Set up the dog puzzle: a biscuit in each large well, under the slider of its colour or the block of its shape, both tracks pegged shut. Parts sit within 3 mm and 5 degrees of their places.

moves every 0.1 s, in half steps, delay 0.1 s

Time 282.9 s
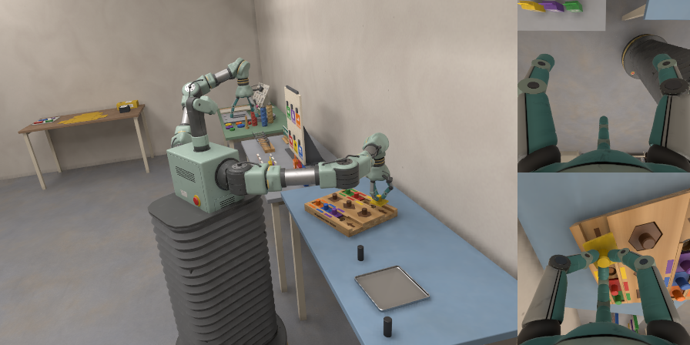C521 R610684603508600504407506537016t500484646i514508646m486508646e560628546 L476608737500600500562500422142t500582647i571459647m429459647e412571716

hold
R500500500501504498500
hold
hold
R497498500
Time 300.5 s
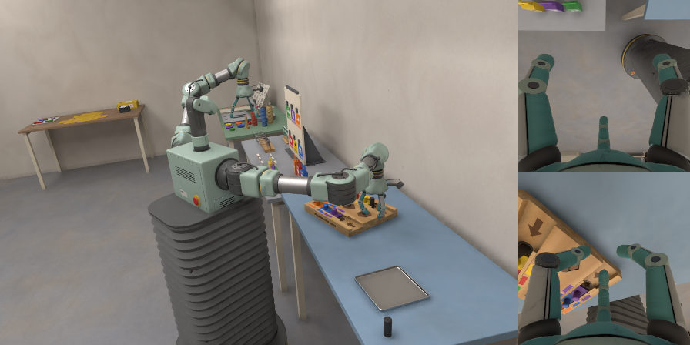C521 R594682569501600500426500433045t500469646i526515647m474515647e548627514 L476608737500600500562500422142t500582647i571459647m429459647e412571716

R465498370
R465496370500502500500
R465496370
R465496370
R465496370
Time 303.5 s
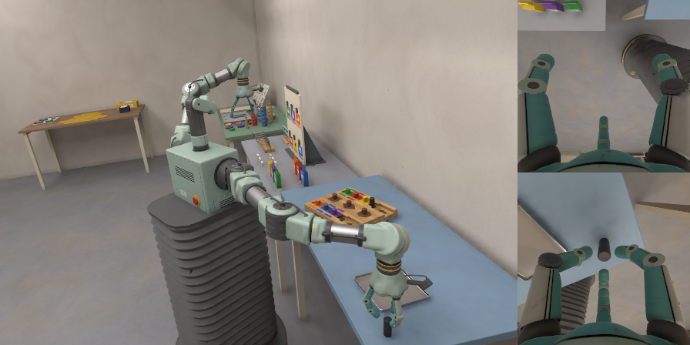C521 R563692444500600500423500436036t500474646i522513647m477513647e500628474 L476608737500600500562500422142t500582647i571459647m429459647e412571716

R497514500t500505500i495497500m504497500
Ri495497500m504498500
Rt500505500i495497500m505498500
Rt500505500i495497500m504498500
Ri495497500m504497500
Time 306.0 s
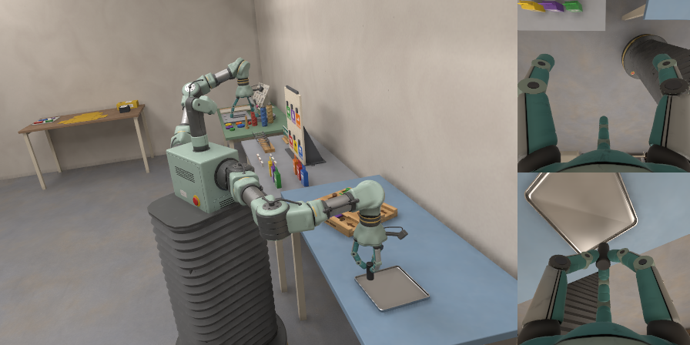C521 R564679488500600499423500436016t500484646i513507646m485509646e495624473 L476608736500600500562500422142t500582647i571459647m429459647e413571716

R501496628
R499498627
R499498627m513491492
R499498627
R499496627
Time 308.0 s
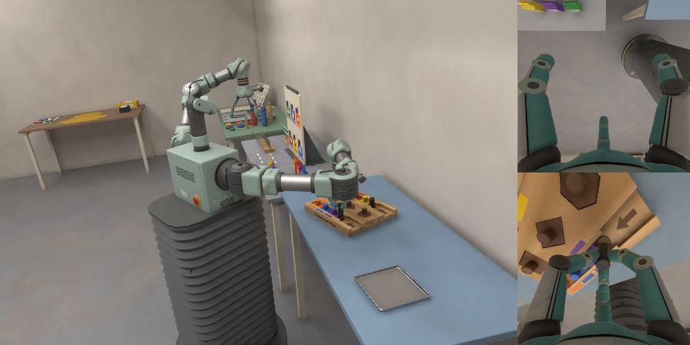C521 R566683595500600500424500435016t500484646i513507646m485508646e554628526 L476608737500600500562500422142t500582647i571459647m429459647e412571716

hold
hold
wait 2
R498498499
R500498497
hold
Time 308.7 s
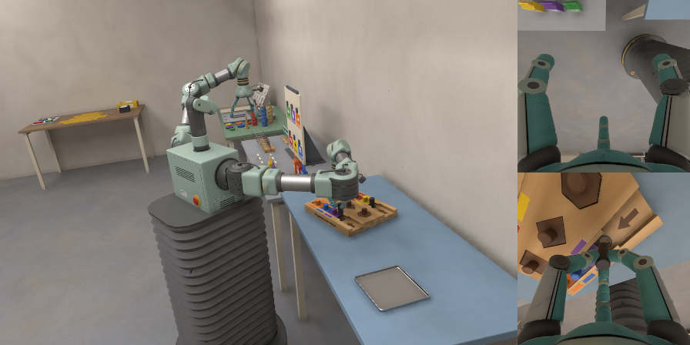C521 R566683595500600500424500435016t500484646i513507646m485508646e554628526 L476608737500600500562500422142t500582647i571459647m429459647e412571716

hold
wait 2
R497500500
R497502498
R497506498
R498510499
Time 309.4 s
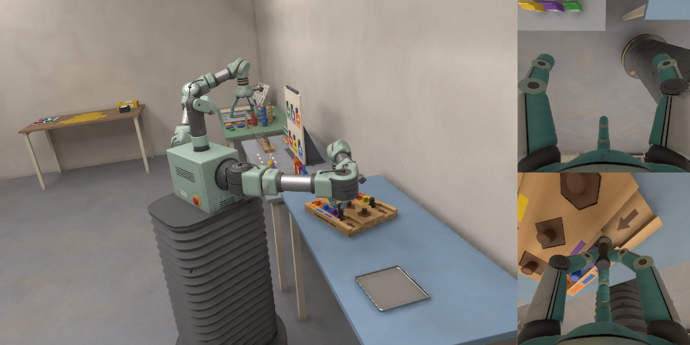C521 R566684595500600500424500435016t500484646i513507646m485508646e554628525 L476608737500600500562500422142t500582647i571459647m429459647e412571716

R497512500
R497512500
R497510500
R498510499
R498510499
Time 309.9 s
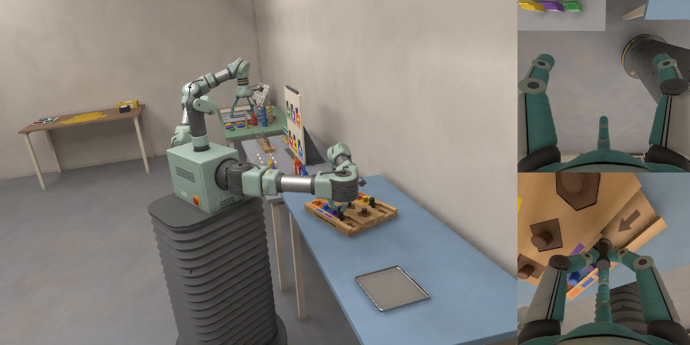C521 R566687595500600500424500435016t500484646i513507646m485508646e554630525 L476608737500600500562500422142t500582647i571459647m429459647e412571716

R498510499
R497510500
R497512500
R497512500
R498510499
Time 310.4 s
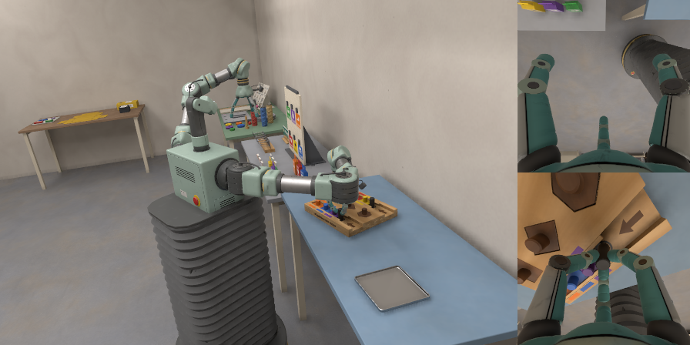C521 R566690595500600500424500435016t500484646i513507646m485508646e554631525 L476608737500600500562500422142t500582647i571459647m429459647e412571716

R498506499
hold
hold
R497498500500498500500t500510495i487493493m512492493
Rt500505498i494497497m506496497
Rt500499500i501500500m499500500
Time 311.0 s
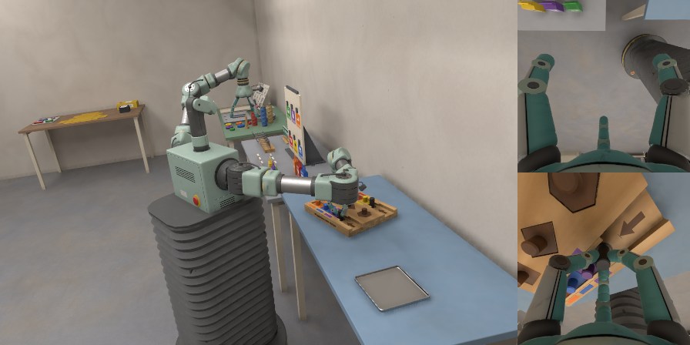C521 R566691595500600500424500435016t500484646i513507646m485508646e553632525 L476608737500600500562500422142t500582647i571459647m429459647e412571716

Rt500498500i502501500m499501500
Rt500497500i502501500m498501500
Rt500496500i503502500m497502500
Rt500493500i508504500m494503500
Ri507504500m495503500
hold
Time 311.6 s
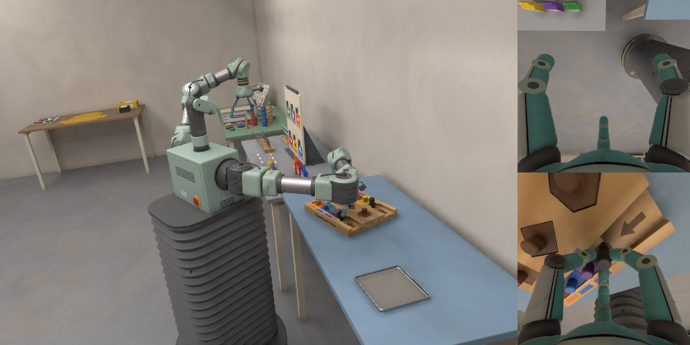C521 R566691595500600500425500434030t500476646i519511647m480512646e554632525 L476608737500600500562500422142t500582647i571459647m429459647e412571716

hold
hold
hold
R498476499t500493500i505503500m494503500
R498452499500502500500t500485500i513508500m487507500
R497426498500508500500t500484500i514508500m486508500
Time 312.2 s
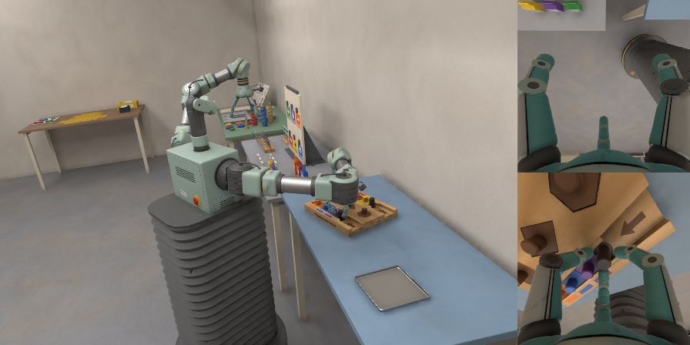C521 R566690595500600500424500435042t500471646i525514647m475514646e554630525 L476608737500600500562500422142t500582647i571459647m429459647e412571716

R494412498498516499500
R492400497498522499500
R489394494500524500500
R484390488500524500500
R478392480500524500500
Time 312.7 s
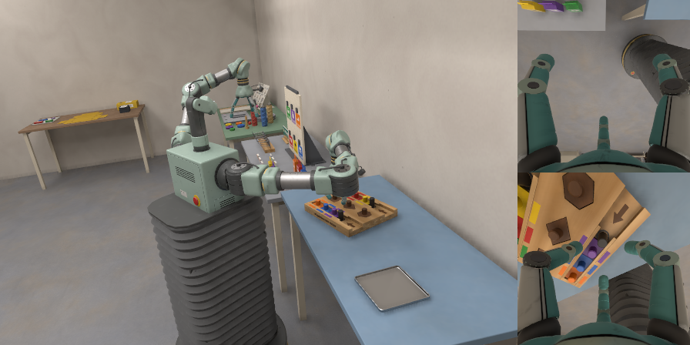C521 R565671594500600500417500444070t500457646i537521647m463521646e554623526 L476608737500600500562500422142t500582647i571459647m429459647e412571716

R464402469500524500500
R448418456500524500500
R432448444500522500500
R424474435499522502500
R429496439499524502500
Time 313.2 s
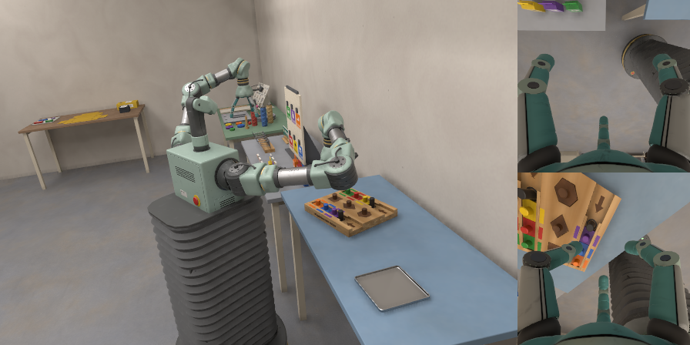C521 R557651587501600501408501461070t500457646i537521647m463521646e550615520 L476608737500600500562500422142t500582647i571459647m429459647e412571716

R441504449499522502500
R465504470499516502500
R483502486
hold
R497498500
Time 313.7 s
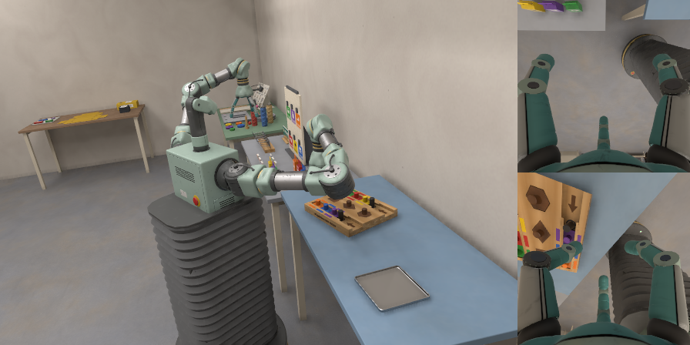C521 R546652577500600500403500474070t500457646i537521647m463521646e545618511 L476608737500600500562500422142t500582647i571459647m429459647e412571716

hold
hold
hold
hold
hold
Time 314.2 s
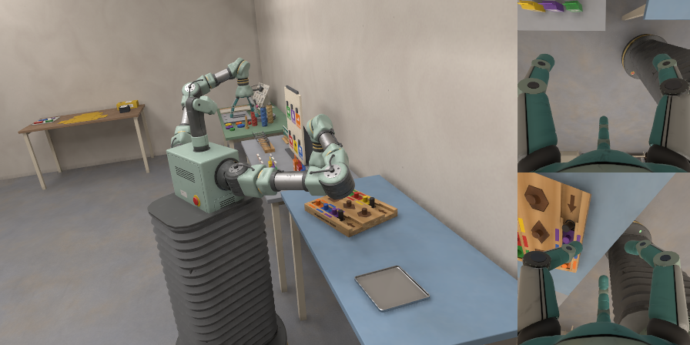C521 R545651577500600500403499474070t500457646i537521647m463521646e545618511 L476608737500600500562500422142t500582647i571459647m429459647e412571716

hold
hold
hold
hold
hold
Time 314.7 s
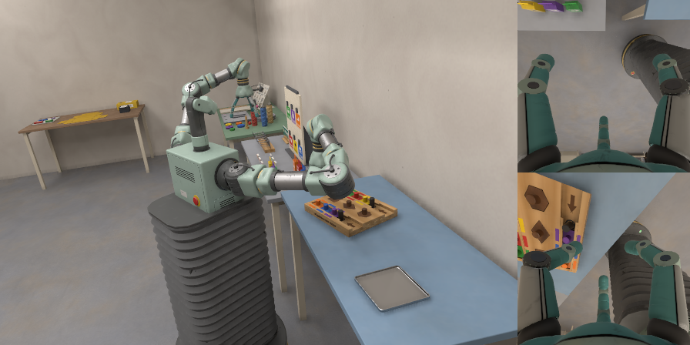C521 R546651577500600500403499474070t500457646i537521647m463521646e546618511 L476608737500600500562500422142t500582647i571459647m429459647e412571716

done
